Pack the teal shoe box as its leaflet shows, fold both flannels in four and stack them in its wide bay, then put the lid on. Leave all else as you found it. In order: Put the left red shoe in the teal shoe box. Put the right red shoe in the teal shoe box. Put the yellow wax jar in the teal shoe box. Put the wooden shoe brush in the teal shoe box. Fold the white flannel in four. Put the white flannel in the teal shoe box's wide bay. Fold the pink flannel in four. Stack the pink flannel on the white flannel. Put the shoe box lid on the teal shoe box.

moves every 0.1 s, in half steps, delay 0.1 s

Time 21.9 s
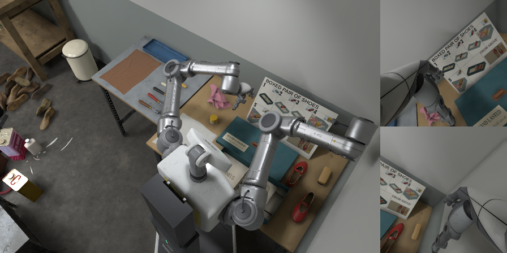C557 R647764400500600500573500568104t509490633i525612635m507613635r489613631e575764419 L553803481500600500427500432104t509510633i525388635m507387635r489387631e467777511

hold
hold
hold
B499501500
B493505499
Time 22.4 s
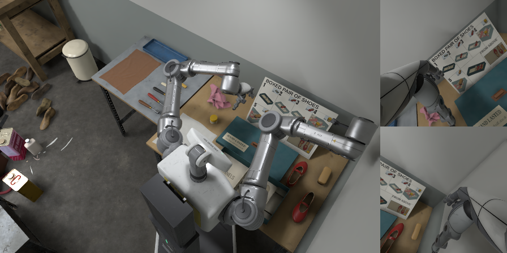C557 R647764401500600500573500568104t509490633i525612635m507613635r489613631e574764418 L553802481500600500427500432104t509510633i525388635m507387635r489387631e467777511

B483512497
L493496496 B473519495
B465524494
B458529493
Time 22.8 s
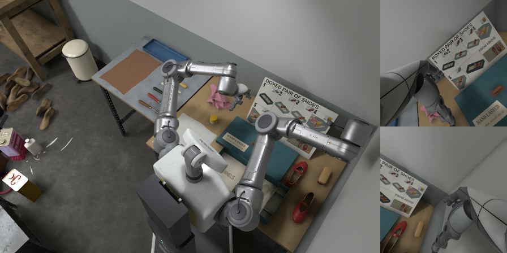C557 R638764397500600500574500567104t509490633i525612635m507613635r489613631e562764415 L545802478500600500426500432104t509510633i525388635m507387635r489387631e456776510

B452534491
B448537490
B446538491
B446538491
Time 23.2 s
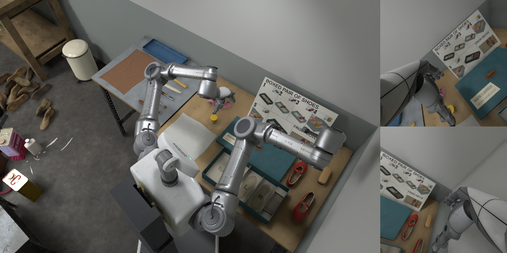C557 R614764390500600500576500566104t509490633i525612635m507613635r489613631e538764410 L522802473500600500425500434104t509510633i525388635m507387635r489387631e434776507

B449536491
B453533492
B458529493
B466524494
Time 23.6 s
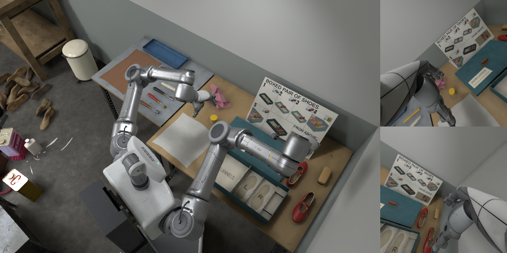C557 R590763384500600500577500564104t509490633i525612635m507613635r489613631e519764406 L501802469500600500423500436104t509510633i525388635m507387635r489387631e417777505

B475518495
B484511497
hold
hold
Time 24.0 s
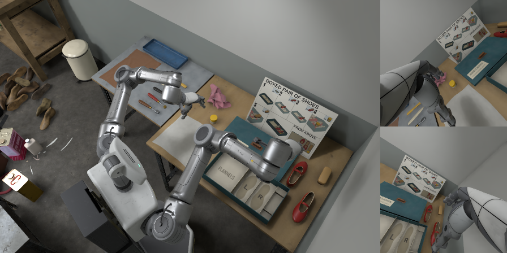C557 R576763380500600500578500563104t509490633i525612635m507613635r489613631e506764403 L488802467500600500422500437104t509510633i525388635m507387635r489387631e405777504

hold
hold
hold
R508498513488496489500t500502501i500498501m500498500r500498500e506534505 L475504514t500498501i500502501m500502500r500502500
